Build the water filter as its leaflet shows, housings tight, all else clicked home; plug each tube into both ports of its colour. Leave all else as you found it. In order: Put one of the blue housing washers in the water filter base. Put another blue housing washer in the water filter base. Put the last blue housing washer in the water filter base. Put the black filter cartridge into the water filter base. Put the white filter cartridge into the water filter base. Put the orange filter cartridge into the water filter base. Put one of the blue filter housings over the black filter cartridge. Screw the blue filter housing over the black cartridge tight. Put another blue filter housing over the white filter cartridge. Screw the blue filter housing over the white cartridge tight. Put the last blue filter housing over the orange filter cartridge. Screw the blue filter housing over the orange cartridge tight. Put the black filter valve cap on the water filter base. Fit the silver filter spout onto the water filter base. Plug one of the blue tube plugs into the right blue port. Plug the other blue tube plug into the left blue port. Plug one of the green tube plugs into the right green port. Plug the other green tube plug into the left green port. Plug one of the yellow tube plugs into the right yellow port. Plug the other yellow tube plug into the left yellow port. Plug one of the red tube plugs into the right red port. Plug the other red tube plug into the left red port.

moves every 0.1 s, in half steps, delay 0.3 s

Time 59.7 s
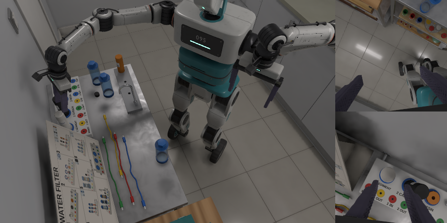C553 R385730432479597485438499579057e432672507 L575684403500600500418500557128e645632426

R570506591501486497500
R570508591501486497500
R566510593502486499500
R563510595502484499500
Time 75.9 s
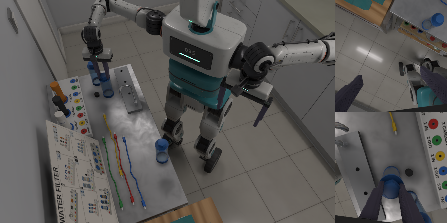C553 R422742485500600500400500509032e426683560 L562684383500600500418500557128e632632407

R457418451501482502500
R448422443501480502500
R440428442500480500500
R432434443500482500500e477468425
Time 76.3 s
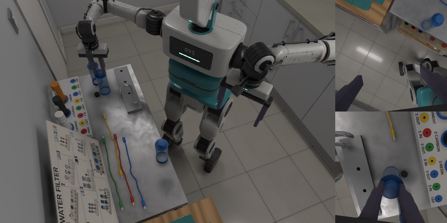C553 R418731481500600500400500503032e422681554 L562684383500600500418500557128e632632407

R427438443499482503500
R423442443499480503500
R419448445499480503500e493462421
R415452446499482503500e502454420
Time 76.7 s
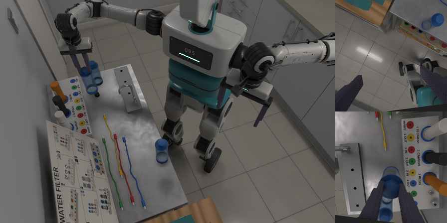C553 R405714468502600500401502488032e415676536 L562684383500600500418500557128e632632407

R414458444498480504500e508452414
R418476448498478504500e514458417
R423494452500478504500e521466413
R445502470500484504500
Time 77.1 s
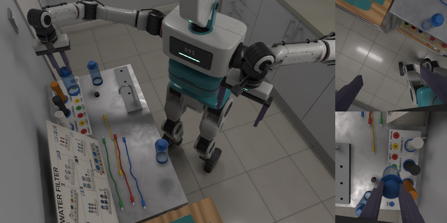C553 R388702456502600500404502473032e414667518 L562684383500600500418500557128e632632407

hold
R493502500
hold
hold
